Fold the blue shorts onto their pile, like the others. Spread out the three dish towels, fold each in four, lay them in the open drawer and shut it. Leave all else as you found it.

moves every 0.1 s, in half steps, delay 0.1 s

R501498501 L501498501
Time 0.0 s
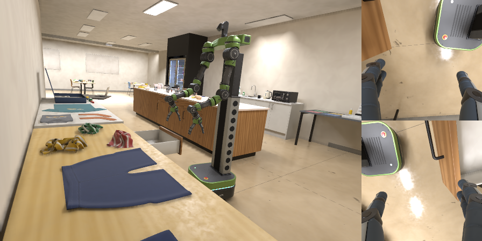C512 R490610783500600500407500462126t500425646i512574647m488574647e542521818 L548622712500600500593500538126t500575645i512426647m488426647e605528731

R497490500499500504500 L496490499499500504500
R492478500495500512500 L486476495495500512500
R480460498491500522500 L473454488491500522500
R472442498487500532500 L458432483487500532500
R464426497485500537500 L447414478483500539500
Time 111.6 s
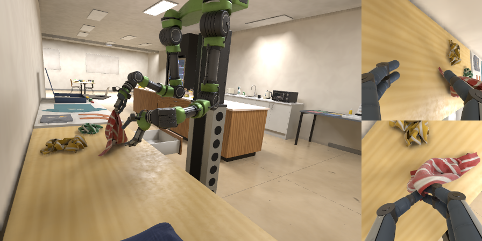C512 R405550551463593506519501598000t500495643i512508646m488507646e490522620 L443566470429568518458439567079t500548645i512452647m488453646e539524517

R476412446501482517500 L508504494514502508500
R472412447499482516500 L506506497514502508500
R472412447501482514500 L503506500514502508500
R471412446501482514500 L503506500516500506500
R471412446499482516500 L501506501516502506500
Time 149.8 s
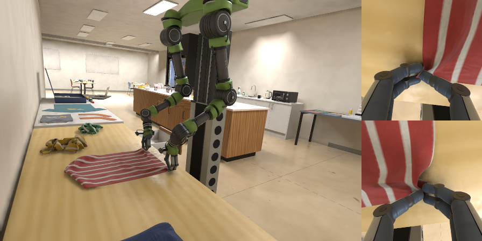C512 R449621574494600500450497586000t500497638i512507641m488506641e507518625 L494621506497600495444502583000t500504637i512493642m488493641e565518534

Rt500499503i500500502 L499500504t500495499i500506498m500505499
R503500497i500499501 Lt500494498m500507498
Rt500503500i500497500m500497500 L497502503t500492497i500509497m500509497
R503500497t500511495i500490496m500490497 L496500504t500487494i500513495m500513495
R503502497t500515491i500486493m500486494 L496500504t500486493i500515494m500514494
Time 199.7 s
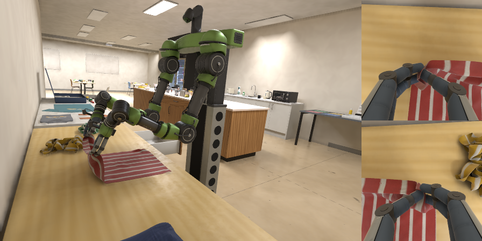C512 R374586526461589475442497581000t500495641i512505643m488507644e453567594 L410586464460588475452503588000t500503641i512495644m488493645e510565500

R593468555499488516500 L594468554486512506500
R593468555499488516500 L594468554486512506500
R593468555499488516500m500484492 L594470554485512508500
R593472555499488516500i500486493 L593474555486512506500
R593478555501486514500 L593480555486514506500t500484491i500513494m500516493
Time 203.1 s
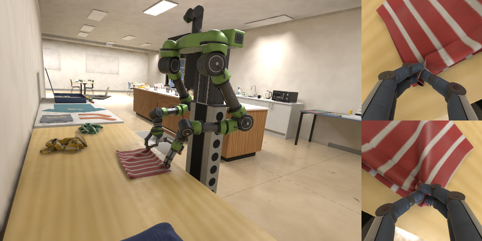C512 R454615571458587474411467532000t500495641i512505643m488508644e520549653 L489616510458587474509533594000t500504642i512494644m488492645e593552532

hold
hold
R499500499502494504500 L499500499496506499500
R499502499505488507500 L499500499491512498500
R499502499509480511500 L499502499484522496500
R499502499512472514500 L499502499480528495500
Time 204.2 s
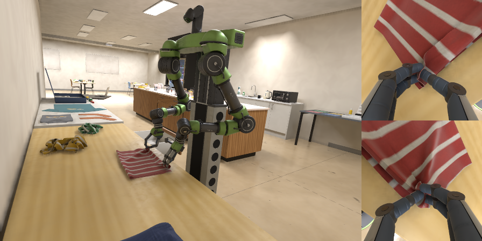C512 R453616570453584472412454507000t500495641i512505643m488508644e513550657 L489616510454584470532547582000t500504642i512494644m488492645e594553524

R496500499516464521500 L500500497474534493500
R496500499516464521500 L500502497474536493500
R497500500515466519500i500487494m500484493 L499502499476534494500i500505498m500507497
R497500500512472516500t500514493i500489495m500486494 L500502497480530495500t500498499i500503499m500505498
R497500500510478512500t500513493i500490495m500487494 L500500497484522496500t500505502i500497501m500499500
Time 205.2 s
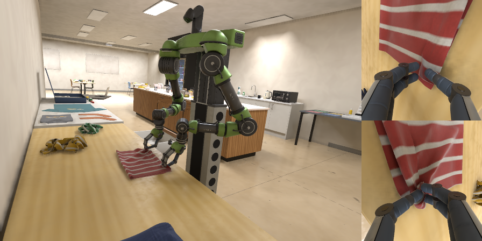C512 R452616571448579467426439471001t500491643i512509645m488510645e501551662 L489616509448579467558561554012t500516645i512486646m488486646e593553513

R500496503t500494501i500506501m500505501 L503496497i500496500m500496500
R502496507501500499500t500495500i500506500m500505500 L507494498501500499500t500504500i500495500m500495500
R508494512504500496500 L514492502503500497500t500503500i500496500
R515490519505500494500t500497500i500503500m500504500 L524490506505500494500t500503500i500497500m500497500
R521488525505500491500t500498500i500502500 L530490509505500491500t500502500i500498500m500498500
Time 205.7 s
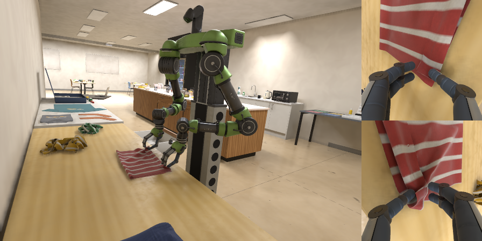C512 R452615572449579467426440470025t500478646i512521647m488520647e502551663 L490615508448579468559560554025t500522646i512479647m488479647e594553514

R521490525505500491500 L531490507505500491500
R516492521504500493500 L524492506
R509494514 L516494504
R505496507 L507496501501500499500
hold
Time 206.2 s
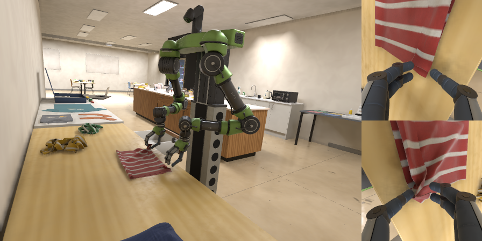C512 R456613576453583470423444468029t500476646i512523647m488523647e504548665 L495614510452582470562556555029t500524646i512477647m488477647e597551514

hold
L500500500
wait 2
R500492500e499494499 L500492500e500492500
R500478500e499480499 L500478500e500478500
R500460500e499462499 L500460500e500462500
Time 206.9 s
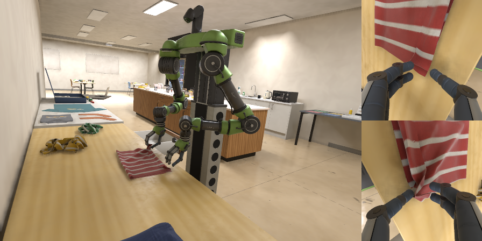C512 R456612576453583470423445468029t500476646i512523647m488523647e504547665 L496613510452583470562556555029t500524646i512477647m488477647e597550514

R500444500e500450500 L500444500e500450500
R500436500e500446500 L500436500e500446500
R500436500e500446500 L500436500e500446500
R500442500e500446500 L500440500e499446501
R499446499e499446499 L500444500e499446501
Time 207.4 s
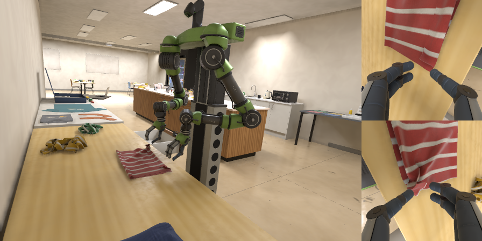C512 R456601576453583470423445468029t500476646i512523647m488523647e504537665 L496602510452583470562556555029t500524646i512477647m488477647e597540514

R499448499e499446499 L499448499e499446501
R499446499e499446499 L499448499e499446501
R500446500e500446500 L499448499e499446501
R500446500e500446500 L500446500e500446500
R500452500e500446500 L500452500e499446499
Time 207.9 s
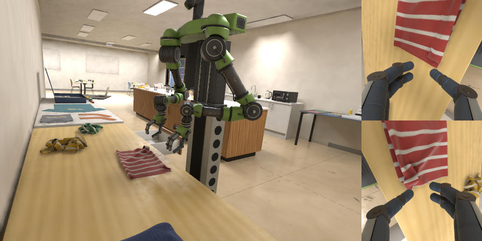C512 R456592576453583470423445468029t500476646i512523647m488523647e504529665 L496592510452583470562556555029t500524646i512477647m488477647e597531515

R500466500e500454497 L500466500e499452499
hold
hold
hold
R499498499
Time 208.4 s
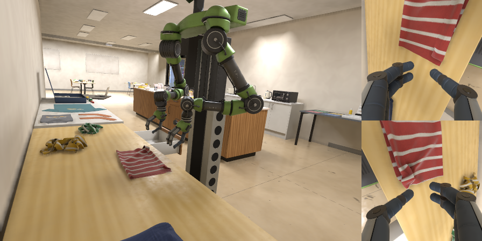C512 R456586576453583470423445468029t500476646i512523647m488523647e504521665 L496586510452583470562556555029t500524646i512477647m488477647e597523514

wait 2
R500494500 L500494500
R500482500e500484500 L500482500e500484500
R500464500e500466500 L500464500e500468500
R500446500e500452500 L500446500e500452500
R500438500e500446500 L500438500e500446500
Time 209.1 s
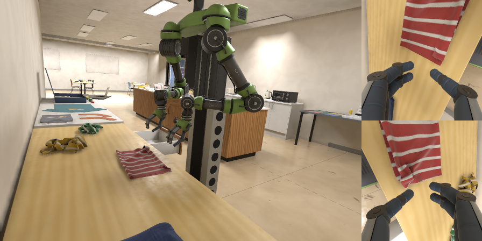C512 R456581576453583470423445468029t500476646i512523647m488523647e504517665 L496582510452583470562556555029t500524646i512477647m488477647e597519514

R500438500e500446500 L500438500e500446500
R500444500e500446500 L499444499e499446501
R499446499e499446499 L499444499e499446501
R499448499e499444499 L499446499e499444501
R499456499e500444497 L500454500e499444499
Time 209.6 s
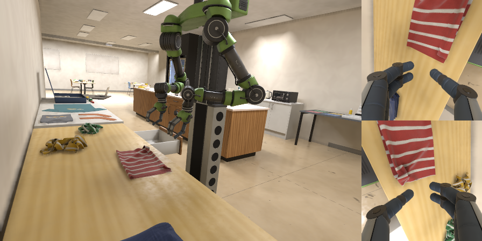C512 R456571576453583470423445468029t500476646i512523647m488523647e504509665 L496571510452583470562556555029t500524646i512477647m488477647e597511514

R500470500e500460497 Le499460499
R500486500e501478499
Re500492500
hold
hold
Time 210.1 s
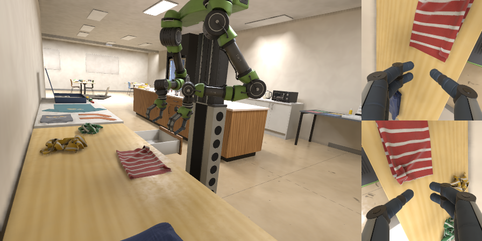C512 R456566576453583470423445468029t500476646i512523647m488523647e504501665 L496567510452583470562556555029t500524646i512477647m488477647e597504514

hold
R494514497503498497500t500499500i500501500m500501500 L493512499501502496500t500501500i500499500
R488530492507496495500t500498500i500502500m500502500 L486530498502504491500t500502500m500499500
R480554487512494490500 L477554495505506486500i500499500
R472574483515490487500i500502500 L470572494506508481500i500498500m500498500
R468586479518488484500m500501500 L466584493507510477500t500501500
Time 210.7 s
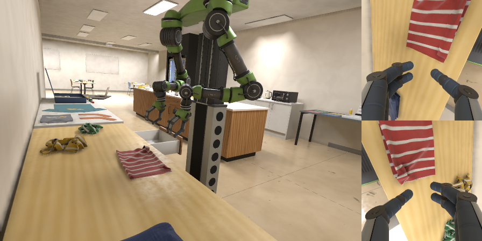C512 R454573575457586473422450463033t500475646i512524647m488524647e507506657 L493573510457586473567551555032t500526646i512476647m488476647e591508518

R465592479518488484500t500498500m500502500 L463590493509512476500t500501500i500498500m500498500
R465592476519488482500i500501500 L462592495509514476500t500501500
R465592479519488482500 L463592493509512476500
R471588481520490478500 L469586496512510473500
R474582484521494474500 L474582495517506470500
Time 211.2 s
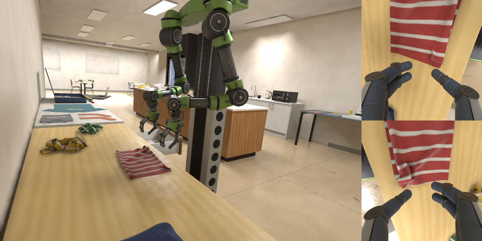C512 R448590571468593480420463453036t500473646i512526647m488526647e504514643 L487590509468593480577538551035t500527646i512474647m488474647e577516520

R478578485523498469500 L480578498521504465500
R480574487523500466500 L483574498522502464500
R484562488520500469500 L486562498520500469500
R488548492516500474500 L490548499517500475500
R493528496 L494528500
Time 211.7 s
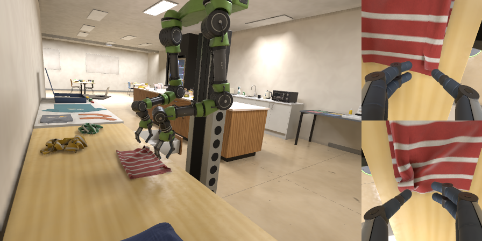C512 R444605569488599493416487447036t500473646i512526647m488526647e493522625 L483605509489599493584513553035t500527646i512474647m488474647e557522520

R499514499505500491500 L499514501505500491500
R501504501
hold
hold
hold
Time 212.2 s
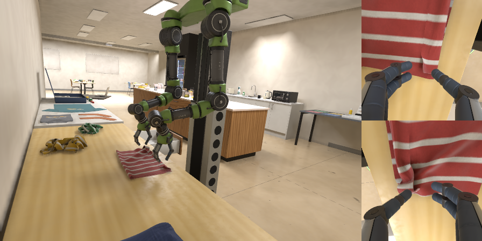C512 R444607569494600496415493447036t500473646i512526647m488526647e489523620 L483608509494600497584506553035t500527646i512474647m488474647e551523519

hold
hold
hold
R503498503
hold
hold
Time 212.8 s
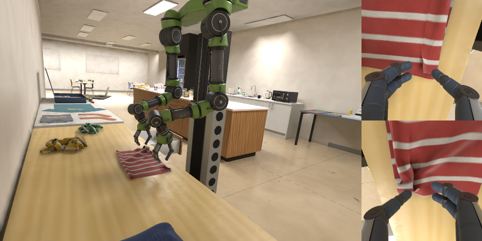C512 R444607569494600496415493447036t500473646i512526647m488526647e489523620 L483608509495600497584506553035t500527646i512474647m488474647e551523519

hold
hold
R501510501501500499500 L501510501
R501522501 L501522501501500499500
R501538501504500496500 L500538500503500497500
R500548500504500496500 L500548500503500494500
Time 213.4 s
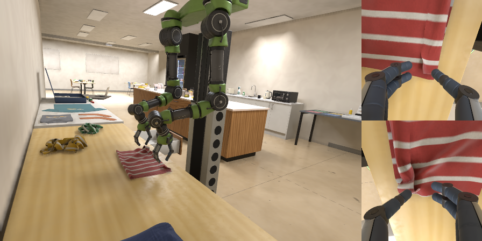C512 R444609569495600497415494447036t500473646i512526647m488526647e489523619 L483609509495600497584506553035t500527646i512474647m488474647e551523519

R500548500 L500548500
R500540500 L501540501
R501530501 L500528500
R501520501 L503520500
hold
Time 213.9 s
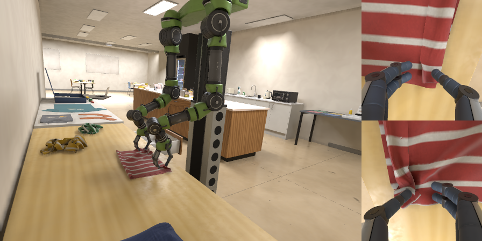C512 R444617569497600499415497447036t500473646i512526647m488526647e485524616 L483617509497600498585503553035t500527646i512474647m488474647e546524518

hold
hold
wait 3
R504500501t500502499i500499499m500499499 L503500503t500499500i500501500m500501500
Rt500507498i500495499m500495499 Lt500494499i500504499m500504499
R506500503t500515495i500489497m500489497 L506500505t500497500i500504500m500504500
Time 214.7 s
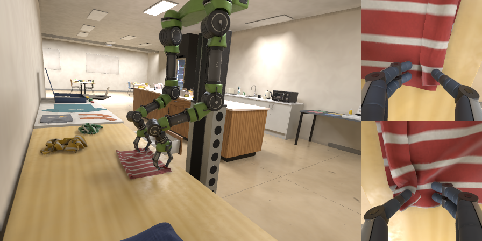C512 R444619569497600499415496447036t500473646i512525647m488526647e485524615 L483619509497600498585503553035t500527646i512474647m488474647e545524518

R506500503t500522492i500483495m500483495 Lt500493498i500505499m500506499
R507500504t500524489i500480493m500480493 L507498504t500498500i500502500m500502500
Rt500517492i500484494m500484494 L507498504t500494499i500504499m500504499
R504500504t500507498i500491498m500491498 L507498504t500487496i500510497m500510497
R504500504t500500503i500497501m500497501 L507500504t500497501i500504501m500504501
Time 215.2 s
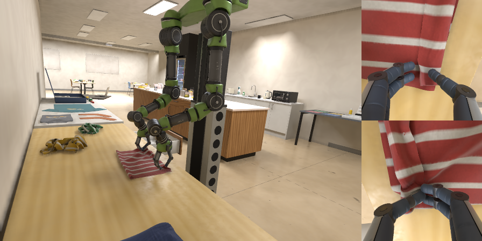C512 R445619569497600499415496447000t500498636i512506641m488507641e485524616 L484619509497600498585503553023t500520645i512479646m488480646e546524518

R506500505t500498503i500499501m500499501 L507500504t500503501i500499501m500499501
R507500504t500498503i500500501m500499501 L507500504t500498500i500501500m500502500
R507500504t500498503i500500501m500500501 L507500504t500500501i500502500m500502500
Rt500500501i500499500m500499500 L506498505t500497499i500503499m500503499
R507502504t500509496i500491497m500491497 L506498505t500490496i500509497m500509497
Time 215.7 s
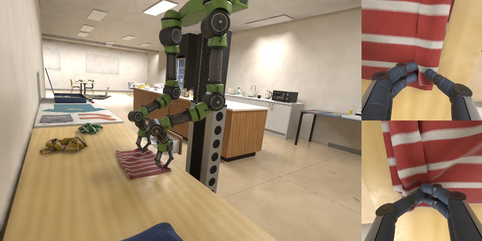C512 R446619570497600499415496447000t500496640i512506643m488507643e486524617 L485619510497600498585503553011t500514644i512485646m488485646e547524518

R507502504t500516490i500485493m500485493 L506498505t500497501i500503501m500503501
R507502504t500515491 L507500504
R506500505t500514492i500487494m500487494 L507500504t500501503i500500502m500501502
Rm500487494 Lt500497501i500504501m500504501
Lt500495500i500505500m500505500
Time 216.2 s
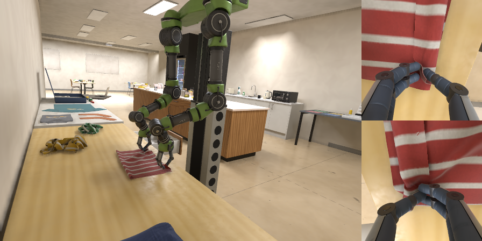C512 R447619570497600499415496447000t500500639i512503643m488504643e487523618 L486619511497600498585503553003t500510645i512489647m488490647e548524518

Rt500514492i500487493m500486493 Lt500495500i500505500m500506500
Lt500494500i500506500m500506500
Lt500498499i500507499m500508499
Li500508498
Lt500488494i500509496m500511495
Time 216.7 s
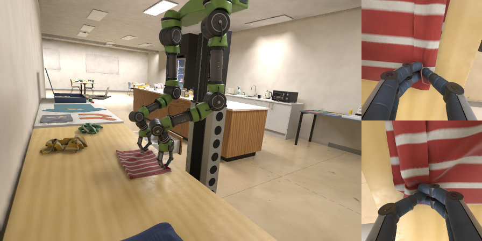C512 R447619571497600499415496447000t500500639i512503643m488503643e487523618 L486619511497600498585503553000t500509647i512493648m488493649e548524518

Rt500514492 Lt500476488i500516492m500518491
Lt500468481i500522487m500525486
Lt500467480i500523486m500526485
Ri500486493m500486493 Li500522487
L503500503t500472482
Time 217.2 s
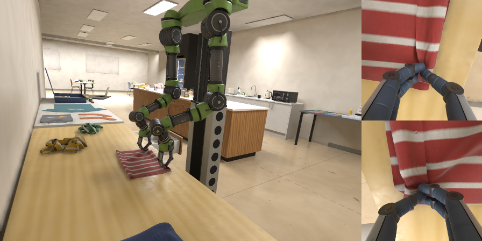C512 R447619571497600499415496447000t500500640i512502643m488503643e487523618 L486619511497600498585503553000t500505645i512497646m488494648e548524518

hold
Rt500515491
L501498501
hold
Rm500485493
hold
R503498500t500512493i500488494m500487494
R503494500t500503499i500496498m500496498 L501496501
R503488500499500501500t500489504i500508502m500508502 L503490500499500504500
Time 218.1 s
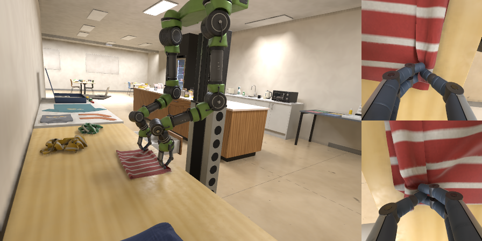C512 R447619571497600499415496447000t500500640i512502643m488502644e487523618 L487619511497600498585503553000t500505645i512497646m488494648e549524518

R501484501497500503500t500485506i500512503m500512503 L504486501497500506500
R501478501496500504500t500484504i500513502m500513502 L506482503496500507500
R501478501t500488502i500510501m500510501 L503480503496500507500
R503478500496500504500t500492501i500508501m500507501 L506478503496500507500
R503482500t500493500i500507500m500507500 L506478503495500509500
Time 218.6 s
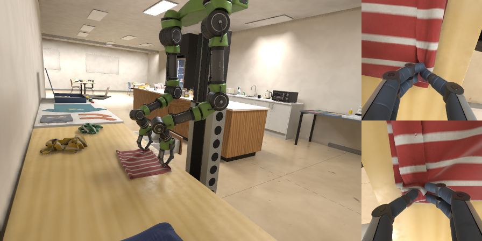C512 R447616571495600497415494447015t500484645i512515646m488516646e489523620 L487616511494600496584507553000t500505645i512497646m488494648e552523519

R503484497497500503500t500493500i500508500m500508500 L509478502493500510500
R503486494t500493500i500507500m500508500 L509480502493500510500
R503486494499500504500t500494500i500506500m500507500 L511480502493500510500
R504488496t500493500i500507500m500507500 L510480501493500510500
R503488497499500504500t500493500i500507500m500507500 L510482501493500510500
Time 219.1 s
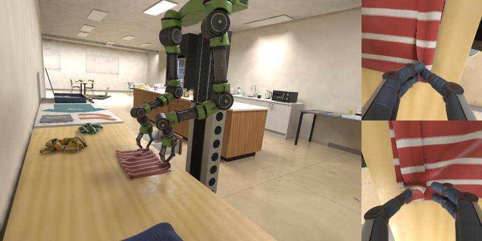C512 R447613570493600496416492447036t500473645i512526646m488526647e490523621 L488612511488599493584514553000t500505645i512497646m488494648e559522520

R503490497 L507484501495500509500
L506488503
R501496499 L504492501497500503500
hold
L501500501499500501500
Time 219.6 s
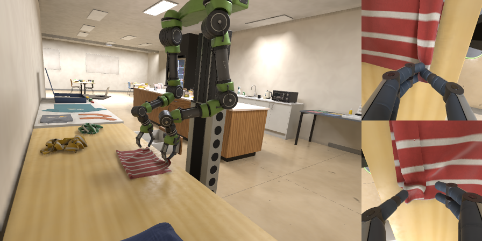C512 R447611569491599495416490447049t500466645i512532646m488533647e491522623 L489609512483598490583520552000t500505645i512497646m488494648e564521520

L500500500
hold
hold
L500490500497500503500
L500480500496500507500
L500464500492500512500
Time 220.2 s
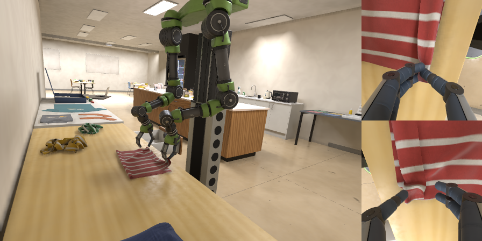C512 R447611569491599495416490447049t500466645i512532646m488533647e491522623 L489609511482598489583521552000t500505645i512497646m488494648e564520520

L503452500489500517500
L503444500487500520500
L503440500485500522500
L501440499485500522500
L501440499487500520500i500517490
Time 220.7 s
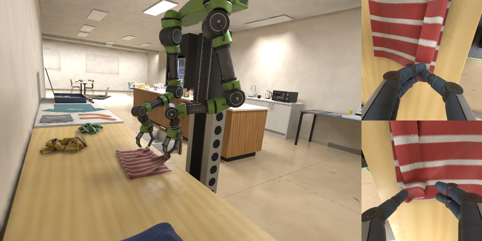C512 R447611569491599495416490447049t500466645i512532646m488533647e491522623 L489599511471594481579535550000t500502644i512499645m488494648e573517519

L501448499488500519500t500476484
L500458500491500516500
L500474500
hold
hold
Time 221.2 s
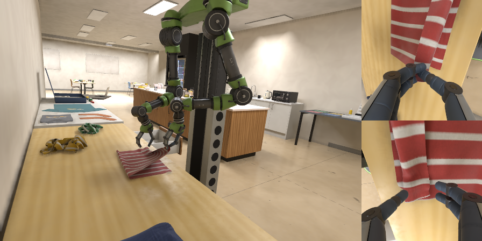C512 R447611569491599495416490447049t500466645i512532646m488533647e491522623 L489590511461589476575546547000t500501643i512499645m488494648e581514516

hold
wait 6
L503496503497500503500
L506492505495500509500
L510488509491500513500
L515486514488500519500
